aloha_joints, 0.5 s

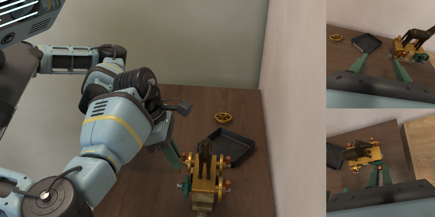R joints 125 35 -73 105 72 -102 -106, 572 -169 158, 42 -7 -90, -16 -99 0, 11. L joints 110 25 -86 125 -164 93 84, 548 30 103, 89 -14 -42, -16 -99 -2, 72. Torso joints 345. Base. Camera 523 -938 761, 2 86 -51, 100 -3 0
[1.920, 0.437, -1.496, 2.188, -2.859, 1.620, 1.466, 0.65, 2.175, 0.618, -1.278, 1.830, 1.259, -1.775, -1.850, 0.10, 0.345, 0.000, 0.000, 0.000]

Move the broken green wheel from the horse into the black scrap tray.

[2.133, 0.102, -1.737, 1.924, -2.731, 1.642, 1.622, 0.65, 2.214, 0.793, -1.221, 1.875, 1.339, -1.800, -1.976, 0.06, 0.345, 0.000, 0.000, 0.000]
